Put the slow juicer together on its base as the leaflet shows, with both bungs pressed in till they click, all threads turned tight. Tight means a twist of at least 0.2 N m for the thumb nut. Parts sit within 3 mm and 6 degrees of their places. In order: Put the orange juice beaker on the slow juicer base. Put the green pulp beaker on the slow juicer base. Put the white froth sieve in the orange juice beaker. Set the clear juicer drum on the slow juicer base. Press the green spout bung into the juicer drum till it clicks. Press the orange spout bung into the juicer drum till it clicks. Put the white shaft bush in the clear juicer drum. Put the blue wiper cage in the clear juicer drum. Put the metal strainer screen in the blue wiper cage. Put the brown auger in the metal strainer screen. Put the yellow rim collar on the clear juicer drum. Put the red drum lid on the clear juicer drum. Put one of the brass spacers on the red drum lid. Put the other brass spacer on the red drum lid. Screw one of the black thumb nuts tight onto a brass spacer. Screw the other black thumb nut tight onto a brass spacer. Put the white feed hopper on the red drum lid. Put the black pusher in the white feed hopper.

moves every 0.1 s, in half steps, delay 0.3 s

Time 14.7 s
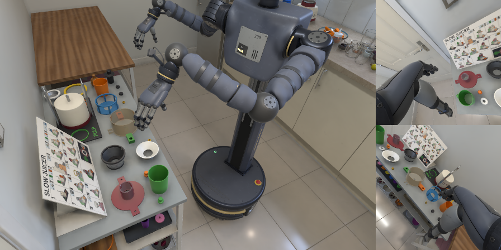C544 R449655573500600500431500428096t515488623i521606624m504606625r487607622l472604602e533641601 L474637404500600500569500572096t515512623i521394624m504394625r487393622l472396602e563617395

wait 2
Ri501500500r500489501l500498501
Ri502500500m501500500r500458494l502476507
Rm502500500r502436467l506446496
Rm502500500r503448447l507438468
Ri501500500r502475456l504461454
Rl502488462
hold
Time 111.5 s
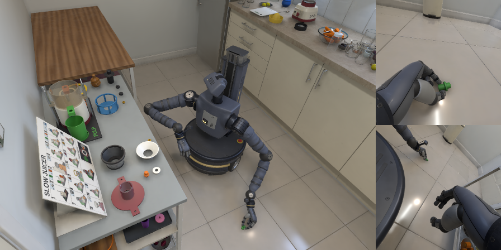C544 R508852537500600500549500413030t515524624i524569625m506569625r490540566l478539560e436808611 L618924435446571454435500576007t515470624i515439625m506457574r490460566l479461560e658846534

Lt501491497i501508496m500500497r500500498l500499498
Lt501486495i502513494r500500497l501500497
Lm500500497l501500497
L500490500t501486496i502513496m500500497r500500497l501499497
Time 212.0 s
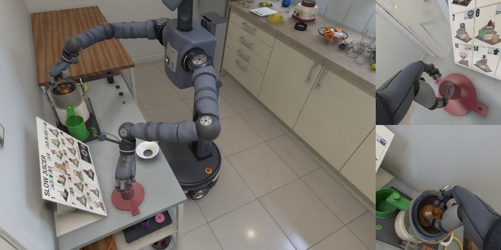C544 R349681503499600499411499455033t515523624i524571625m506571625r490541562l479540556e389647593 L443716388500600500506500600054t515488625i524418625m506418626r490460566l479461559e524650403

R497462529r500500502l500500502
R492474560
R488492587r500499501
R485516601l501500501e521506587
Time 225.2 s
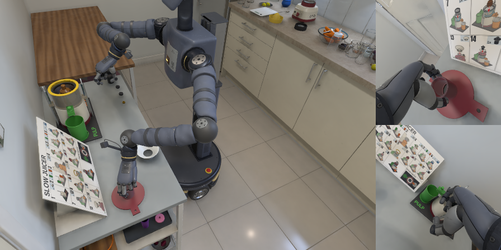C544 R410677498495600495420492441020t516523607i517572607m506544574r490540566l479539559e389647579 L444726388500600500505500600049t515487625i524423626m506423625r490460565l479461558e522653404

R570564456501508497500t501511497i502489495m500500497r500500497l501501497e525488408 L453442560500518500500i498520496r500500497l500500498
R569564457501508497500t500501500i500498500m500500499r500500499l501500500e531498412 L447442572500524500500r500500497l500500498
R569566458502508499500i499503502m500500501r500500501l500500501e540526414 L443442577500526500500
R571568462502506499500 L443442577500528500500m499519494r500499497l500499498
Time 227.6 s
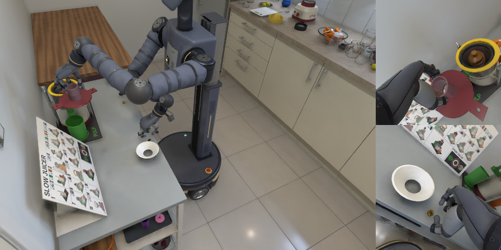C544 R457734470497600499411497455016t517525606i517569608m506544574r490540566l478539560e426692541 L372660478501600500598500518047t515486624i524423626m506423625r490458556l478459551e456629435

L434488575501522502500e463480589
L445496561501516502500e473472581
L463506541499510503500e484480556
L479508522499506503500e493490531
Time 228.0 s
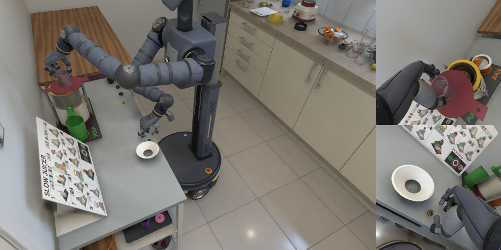C544 R457734470497600499411497455016t517525606i517569608m506544574r490540566l478539560e426692541 L357655495501600500600499497047t515486624i524423626m506423625r490458556l478459551e445626455

L492504506501502502500t502464490i497520495r500499500l500499500e499496509
hold
hold
hold
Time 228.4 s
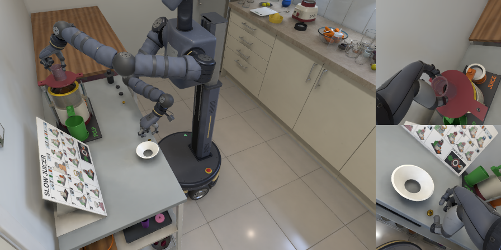C544 R457734471497600499411497455016t517525606i517569608m506544574r490540566l478539560e426692541 L349656503500600499599499489047t515486624i524423626m506423625r490458556l478459551e443623463

L500512500503500501500
L498524501503502501500
L499526498
R500500500 L499520498
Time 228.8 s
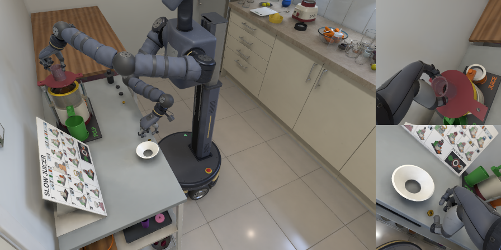C544 R457734470497600499411497455016t517525606i517569608m506544574r490540566l478539560e426692541 L349656503500600500599500489047t515486624i524423625m506423625r490457556l478458551e443624462

L500512500
hold
L503498501
hold
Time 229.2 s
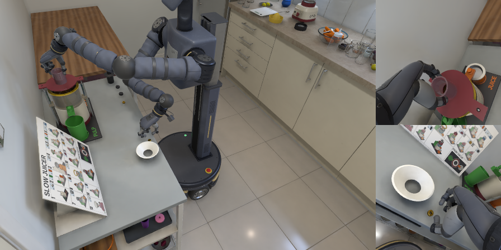C544 R457734470497600499411497455016t517525606i517569608m506544574r490540566l478539560e426692541 L349661503500600501599501488047t515486624i524423625m506423625r490457556l478458551e443626461

L500500500
L500512500
L501524502
L500524500
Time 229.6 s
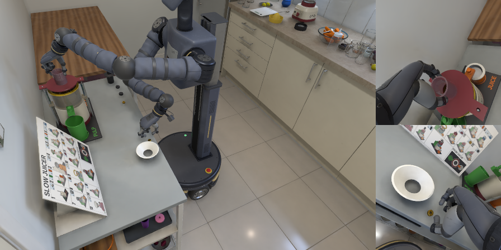C544 R457734470497600499411497455016t517525606i517569608m506544574r490540566l478539560e426692541 L349661503500600501599501488047t515486624i524423625m506423625r490457556l478458551e443627461

L500518500
L502510499
hold
hold
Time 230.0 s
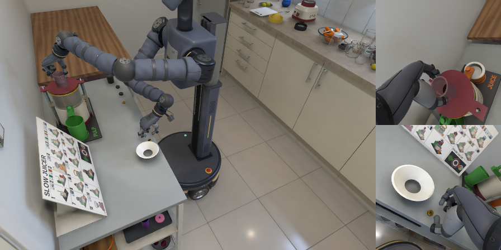C544 R457734470497600499411497455016t517525606i517569608m506544574r490540566l478539560e426692541 L349666503500600501599500488047t515486624i524423625m506423625r490457556l478458551e443629460

hold
R500512500e508514510 Lt501472494i498515497m501514496
R499526498e518528518 Lt500490499i499505499m500505499
R499538498e523536523 Lt500501500i500499500m500499500
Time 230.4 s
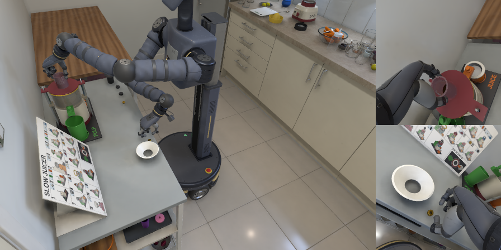C544 R457734470497600499411496455016t517525606i517569608m506544574r490540566l478539560e426692541 L349667503500600501599500488047t515486624i524423625m506423625r490457556l478458551e443629460

R498542501e523534525 L501500502t500502500i500498500m499498500
R498536501e520528522 L500480500t500503500i500497500m500497500
R498524501e513518516 L498456501t500503500i500496500m500496500
R502512499e506510508 L500442500t500510499i500489500m500489500r500501502l501502503
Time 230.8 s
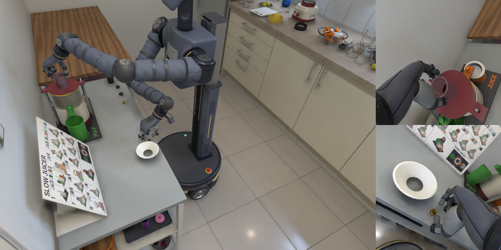C544 R457740470497600499411497455016t517525606i517569608m506544574r490540566l478539560e431699545 L349667503500600501599500488051t515488624i524422625m506422625r490457556l478458551e443629460

L501444502m501490500r500502506l500501503e503460514
L500464500t501505500r500501504l500501504
Rt501500501 Li500498500l500501502
R500502500499498498500 Lr500500502l501503504
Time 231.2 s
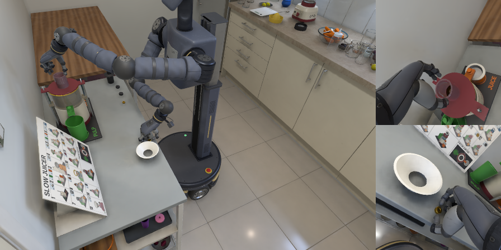C544 R457744470497600499411496455016t516525606i517569608m506544574r490540566l478539560e433701547 L349657503500600501599500488065t514494624i524414626m505414626r490458557l478459552e443623462

Lt500499500l501502503
R500502500500500500500 Ll501501504
Lr500500502l500500501
Lt500501500i499498500m500506499
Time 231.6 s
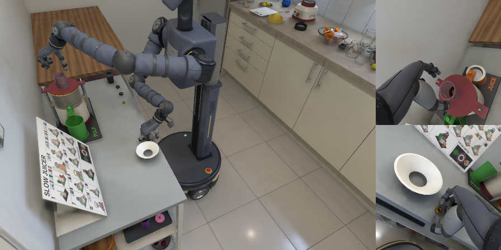C544 R457744470497600498411497455016t517525606i517569608m506544574r490540566l478539560e433701548 L349654503500600501599501488072t515497624i524410626m506410625r490459562l479461557e443622463

Lt499506500i496493500m499522491r500501501
Lt500512500i494488499m499542469r500501501
Lt500513499i493487498m500539455r500500502l500499501
Lt501510498m501522460r500500502
Rt501499501 Lm501506478
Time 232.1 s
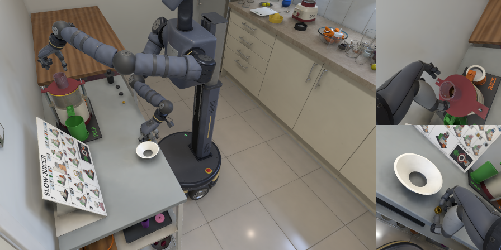C544 R457744470497600498411497455016t517525606i517569608m506544574r490540566l478539560e433701548 L349654503500600501599501488070t515500624i521405626m506425620r490459564l478462558e443622463

hold
hold
Rt502499501 Lm500500499
hold
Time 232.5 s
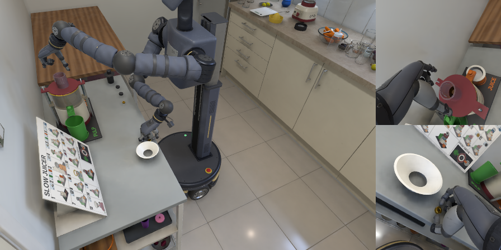C544 R457744470497600498411497455016t517525606i517569608m506544574r490540566l478539560e433701548 L349654503500600501599501488072t515512623i516394624m506456576r490460566l478461559e443622463

hold
hold
hold
hold
Rt501500502
hold
hold
hold
Rt501499501
hold
hold
Rt501499500
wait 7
Rt501505500i501495500e505506502 Lt499488502i499511502
Rt500505500 Lt500483501i500518499
R500500500i500495500 Lt500483497i500516497
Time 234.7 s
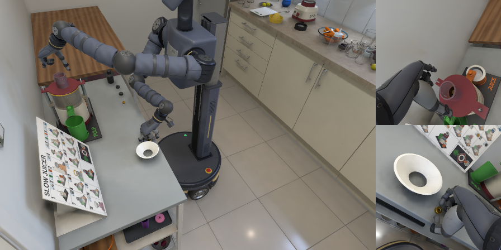C544 R457744470497600498411497455016t517525606i517569608m506544574r490540566l478539560e433701548 L349654503500600501599501488072t515513622i516394624m506456574r490460566l478461559e443622463

R500500500i500495500 Lt500487490i500512489
Ri500495500 Lt501487484i501512484
Rt500502500i501495500 Lt501490486i501511487
Rt500501500i500499500 Lt501488491i501510493
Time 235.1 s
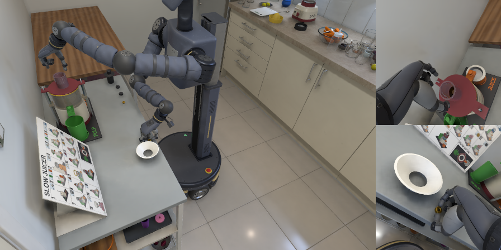C544 R457744470497600498411497455009t517530606i518563608m506544574r490540566l478539560e433702548 L349654503500600501599501488043t515493620i515414621m506456574r490460566l478461559e443622463

Rt501505498i501494497m500500499r500500499l501500499 Lt500492498i500502500
Rt501512494i502488493m500500497r500500497l501500497 Lt500493498i501505498m500500499r500500499l501500499
Rt502517491i503483489 Lt500499500i501504500m500501500r499500500l501500500
Rm500500497r500500497 Lt500499499m500500501
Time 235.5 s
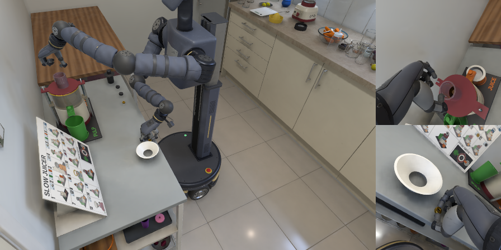C544 R457744470497600498411497455006t517531606i518560608m506544574r490540566l479539560e433702548 L349654503500600501599501488023t517479607i516427608m506456574r490460566l478461559e443622463

R500498500t503519490i504482489m500500497r500500497l501500497e506506504 L502500499m500500501
R500486500m500500497e511510506 L514502488t500499500i500502500
R500470500m500500497r500500497 L527506471t501493498i501508496m500500498r501500498l500500499
R500450500m500500497r500500497l500500498 L546512453t501498500i500500499m500500499r501500500l500501500
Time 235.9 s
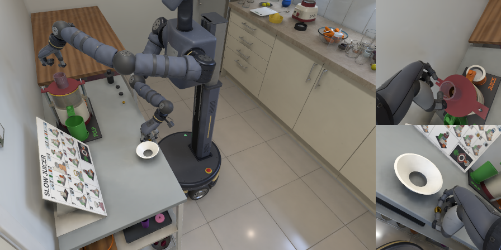C544 R457744470497600498411497455004t517533606i520559608m506544570r490540563l479539556e434702548 L349654503500600501599501488018t516477606i517431608m506457575r490460566l479461559e443622463

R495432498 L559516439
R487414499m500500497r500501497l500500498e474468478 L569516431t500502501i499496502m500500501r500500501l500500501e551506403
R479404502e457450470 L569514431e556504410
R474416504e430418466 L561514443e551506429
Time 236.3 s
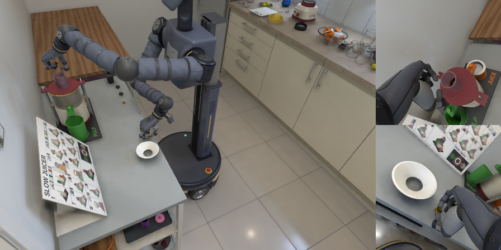C544 R456734470497600498411497455004t517533606i518559608m507544566r490540559l479539554e434701547 L358657494499600501599501489014t517474606i518433607m506457574r490460566l479461559e449623447

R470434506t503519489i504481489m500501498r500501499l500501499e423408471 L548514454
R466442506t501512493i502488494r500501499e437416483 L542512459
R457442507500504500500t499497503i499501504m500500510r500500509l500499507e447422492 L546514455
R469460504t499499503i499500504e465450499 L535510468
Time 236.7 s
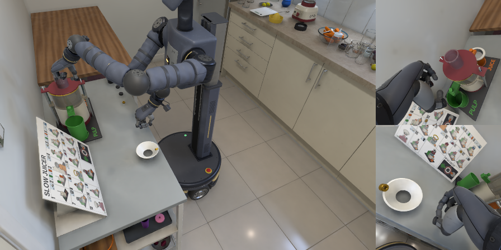C544 R451715471497600498411496455000t518540603i520551604m507544564r490541557l479540552e421686540 L372660481499600501599501489016t517475606i517431608m506457574r490460566l478461560e460625430

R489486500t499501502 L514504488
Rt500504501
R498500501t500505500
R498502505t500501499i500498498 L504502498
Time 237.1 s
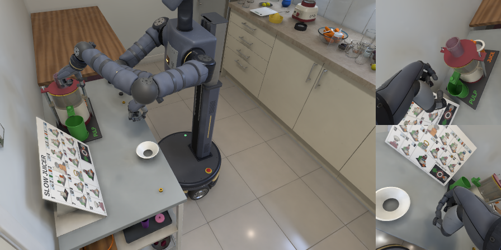C544 R445707471497600498410496456000t517538606i519552608m507544573r490540566l479539559e413675539 L379662475499600501599501488016t517475606i517431608m506457574r490460566l478461560e467626424

R491506521500496500500t500495500i500503499e480492519 L518512486
R481514543500492500500t500489500i499511499e464492543 L532524474
R468522565500486500500t500487500i498516500e453498574 L549536460500502500500
R460528581500478500500t500489501e447500602 L561544449500506500500
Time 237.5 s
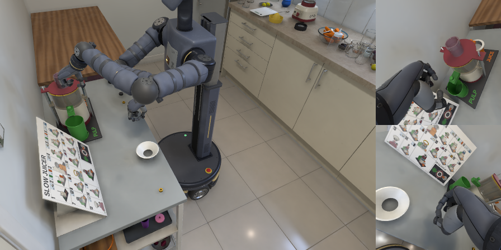C544 R444708473497600498411496455000t517539607i519552608m507544574r490541566l479539559e411675541 L380663474500600501599501488016t517475606i517431608m506457574r490460566l478461560e469627422

R457530589500472500500e444494622 L568548444500512500500
R456532592500470500500t500498500e450486635 L571550442500516500500
R455532594502468499500t500499499e461478648 L573552442500520500500
R455530594502466499500e474468658 L573552440502524499500
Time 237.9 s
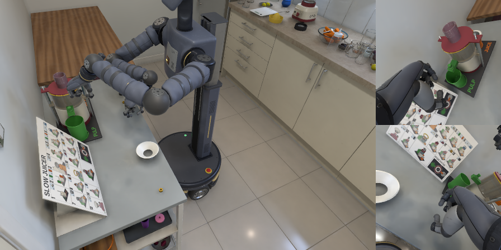C544 R436714490497600497419496442015t517526608i517568608m507544574r490541566l479539559e400674562 L392672463499600501599501484016t517475606i517431608m506457574r490460566l478461560e482633412

R455530594500464500500e490460664 L571552441502526499500
R455532594500464500500e507454664 L571552442500526500500
R455532594500466500500e524450659 L571550441500528500500
R456530594500468500500e539446646 L571550441500528500500
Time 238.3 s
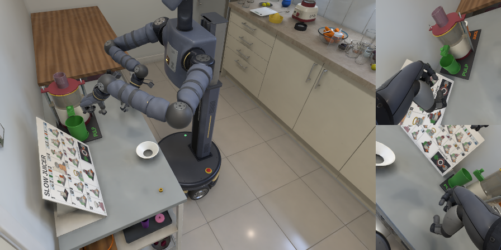C544 R426721510498600497436496423016t517525607i517568608m507544574r490541566l479539559e394667596 L408684450499600502594502467016t517475606i517431608m506457574r490460566l478461560e503639405

R456530594500470500500 L573552440500530500500
R456532592499472498500 L573552440500530500500
R457530589499478498500 L571552441501530502500
R461526579500484500500 L571552441501530502500
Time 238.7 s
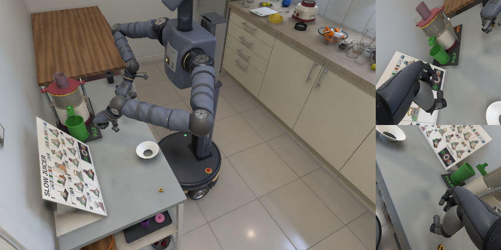C544 R416727531498600497457496410016t517525607i517568608m507544574r490541566l479539559e401656628 L424695437499600502585502448016t517475606i517431608m506457574r490460566l478461560e521644403

R472520557 L571552441498530501500
R482512535 L570552439498530501500
R492506516 L570552439500528500500
L573552440500528500500
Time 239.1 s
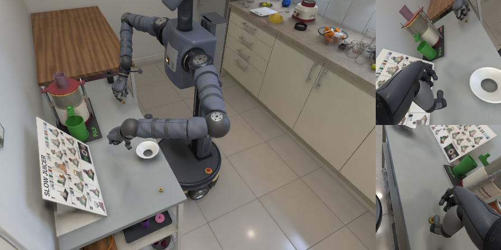C544 R408733547499600496469496405016t517525607i517568608m507544574r490541566l479539559e412649644 L440706425498600502572503431016t517475606i517431608m506457574r490460566l478461560e534646404

L571552441500526500500
R500500500 L571552441500524500500
L571552441500522500500
L571550441498516501500
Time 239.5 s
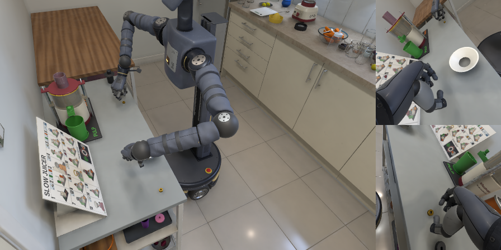C544 R407734550499600497469496405016t517525607i517568608m507544574r490541566l479539559e413648645 L456718411498600503556504417016t517475606i517431608m506457574r490460566l478461560e540647405

L568548444498510501500
L560542451e502498499
L544532465
L527520476
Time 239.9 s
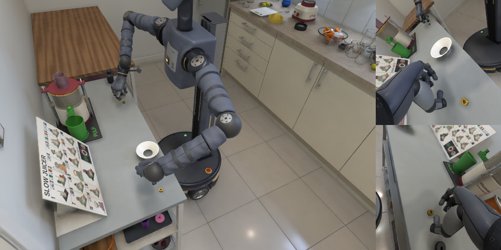C544 R407734550499600497469496405016t517525607i517568608m507544574r490541566l479539559e413648645 L471729399498600503546504411016t517475606i517431608m506457574r490460566l478461560e543648406

L513510490
hold
hold
R502512499
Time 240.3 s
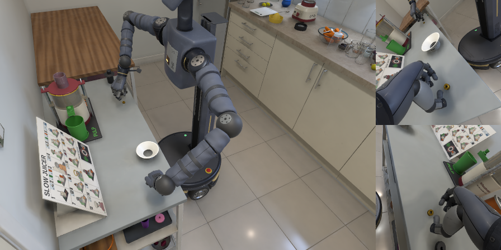C544 R407734550499600497469496405016t517525607i517568608m507544574r490541566l479539559e413648645 L478734393498600503545504411016t517475606i517431608m506457574r490460566l478461560e543648406

R502526499 L500500500
R501536497500498500500
R501540497
R501534497
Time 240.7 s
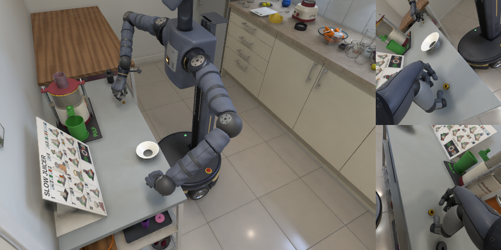C544 R407737550499600497469497405016t517525607i517568608m507544574r490541566l479539559e413650644 L478734393498600503545504411016t517475606i517431608m506457574r490460566l478461560e543648406

R500524500
R500512500
hold
hold
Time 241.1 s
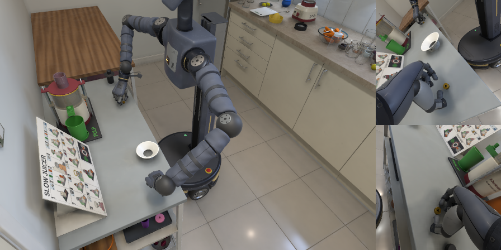C544 R407744549499600497469497405016t517525606i517568608m507544574r490541566l479539559e411654642 L478734393498600503545504411016t517475606i517431608m506457574r490460566l478461560e543648406

hold
Rt501505500i501495500
R498502501
R498500501i501495500
Ri500495500
Ri500495500
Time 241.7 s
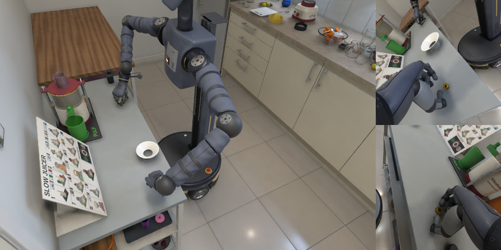C544 R407744549499600497469497405013t517527606i518566608m507544574r490541566l479539559e411654642 L478734393498600503545504411016t517475606i517431608m506457574r490460566l478461560e543648406

Rt499502500i500495500
Rt500501500i501498499
Rt501509496i502492495m500500498r500500498l500501498
Rt502515492i503486491m500500497r500500497l501500497
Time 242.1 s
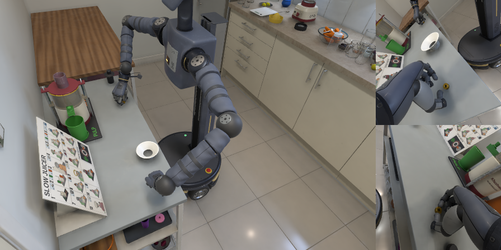C544 R407744549499600497469496405008t518530606i518561608m507544574r490541566l479539559e411654642 L478734393498600503545504411016t517475606i517431608m506457574r490460566l478461560e543648406

Rt502517491i503484490m500500497l501501497
Rt501517491i503482489m500500497r500500497l501501497
Rt501518491m500500497r500500497
Ri504481489m500500497l500500498
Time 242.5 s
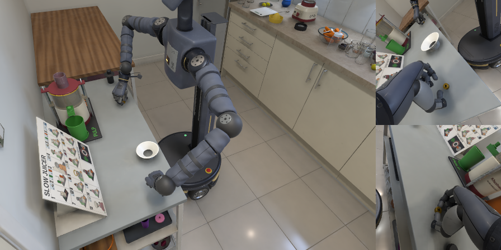C544 R407744549499600497469497405005t519532606i519560607m507544572r490541564l479539557e411654642 L478734393498600503545504411016t517475606i517431608m506457574r490460566l478461560e543648406

Rm500500497r500500497l500500498
hold
Rm500500497r500501497l500501498
hold
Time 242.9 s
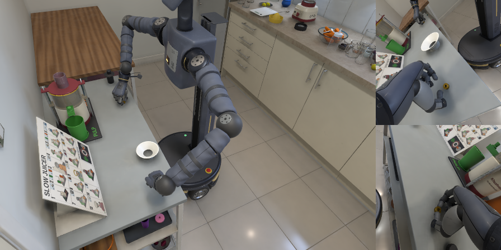C544 R407744549499600497469496405005t519532606i518559608m507544568r490541561l479540554e411654642 L478734393498600503545504411016t517475606i517431608m506457574r490460566l478461560e543648406

Rm500500497r499501498l500501498
hold
hold
R500498500m500501499r500501499l500501500
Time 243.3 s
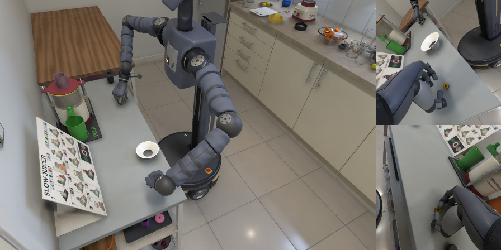C544 R407744549499600497469496405005t519532606i518559608m507544564r490542557l478541551e411654642 L478734393498600503545504411016t517475606i517431608m506457574r490460566l478461560e543648406

R500494500
R500488500e497490499
R500482500
R500484500
hold
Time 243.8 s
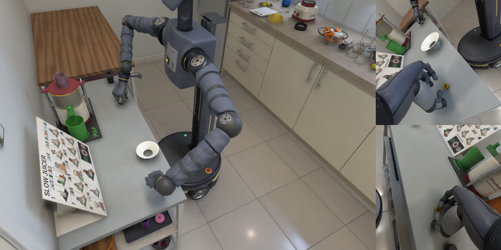C544 R407743549499600497469497405005t519532607i518559609m507545563r490542556l478542551e411653642 L478734393498600503545504411016t517475606i517431608m506457574r490460566l478461560e543648406

hold
hold
R500478500
R500452500
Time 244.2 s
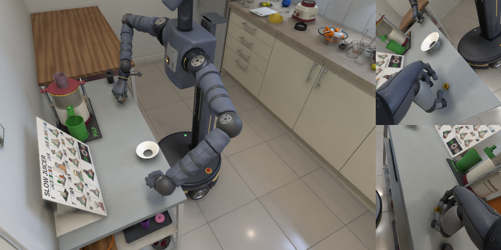C544 R407741549499600497469496405005t519532607i518559609m507545563r490542556l478542551e411651642 L478734393498600503545504411016t517475606i517431608m506457574r490460566l478461560e543648406

R497426499
R496404500
R492392497
R490390496
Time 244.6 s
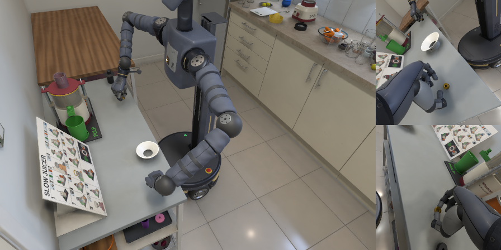C544 R407731549499600497469496405005t519532607i518559609m507545563r490542556l478542551e413647645 L478734393498600503545504411016t517475606i517431608m506457574r490460566l478461560e543648406

R482390494500504500500
R475392493501508497500
R466396490501510497500e499472498
R455400486500514500500e488466487
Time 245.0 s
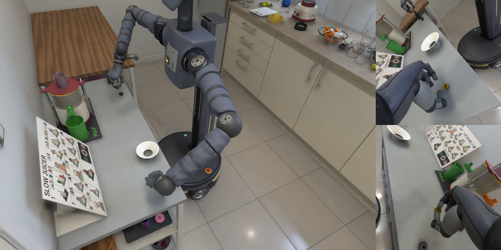C544 R404707548498600496468496405005t519532607i518559609m507545563r490542556l478542551e419640650 L478734393498600503545504411016t517475606i517431608m506457574r490460566l478461560e543648406

R441410483500516500500e478468479
R427422480499518498500
R412436476499518498500
R403450475500516500500
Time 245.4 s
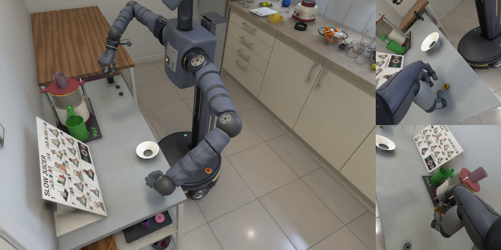C544 R394685546498600497459497409005t519532607i518559609m507545563r490542556l478542551e417633648 L478734393498600503545504411016t517475606i517431608m506457574r490460566l478461560e543648406

R399460475501514502500
R396464474499512503500
R398464473498508501500e463476448
R399460475e464476444
